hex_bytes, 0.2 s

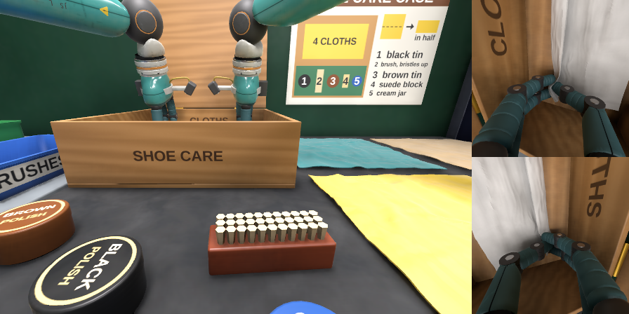R 21 90 487, -1 95 32, 0 -32 95, 0, tips 0 -4 141, 12 -5 143, -12 5 144. L -170 90 478, -1 94 34, 1 34 -94, 0, tips 0 10 142, 12 0 146, -12 -2 142. Base. Head 0 17. Camera 120, 0 29 96, 100 0 0

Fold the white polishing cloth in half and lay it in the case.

8098018007D17F37F7FFF8008008008008008008008008008027DE80782880E7FCFFF800800800800800800800800800800800800800800
